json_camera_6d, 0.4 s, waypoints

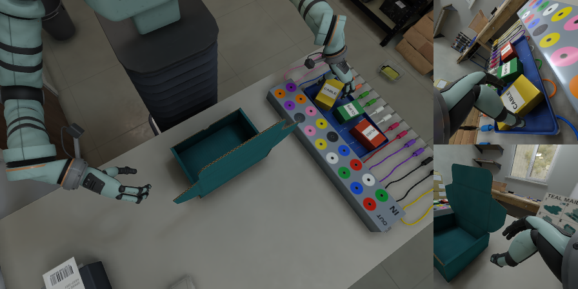R -178 82 543, 52 0 85, 67 62 -41, 44, tips 13 11 104, 17 67 105, 3 67 105. L 371 -178 761, 1 34 94, -83 -52 20, 74, tips 13 3 105, 18 -83 106, 4 -83 105. Base. Camera 697, 0 -34 -94
{"right": {"position": [-0.178, 0.082, 0.543], "rotation": [0.526, -0.787, -0.323, 0.669, 0.617, -0.413], "gripper": 0.044, "thumb": [0.013, 0.011, 0.104], "index": [0.017, 0.067, 0.105], "middle": [0.003, 0.067, 0.105]}, "left": {"position": [0.371, -0.178, 0.761], "rotation": [-0.559, 0.781, -0.277, -0.829, -0.523, 0.197], "gripper": 0.074, "thumb": [0.013, 0.003, 0.105], "index": [0.018, -0.083, 0.106], "middle": [0.004, -0.083, 0.105]}, "base": [0.000, 0.000, 0.000]}

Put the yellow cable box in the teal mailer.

{"right": {"position": [-0.178, 0.082, 0.543], "rotation": [0.526, -0.787, -0.323, 0.669, 0.617, -0.414], "gripper": 0.044, "thumb": [0.013, 0.010, 0.104], "index": [0.017, 0.067, 0.105], "middle": [0.003, 0.067, 0.105]}, "left": {"position": [0.370, -0.175, 0.770], "rotation": [-0.559, 0.781, -0.278, -0.829, -0.523, 0.198], "gripper": 0.060, "thumb": [0.013, -0.005, 0.104], "index": [0.018, -0.077, 0.105], "middle": [0.004, -0.076, 0.105]}, "base": [0.000, 0.000, 0.000]}
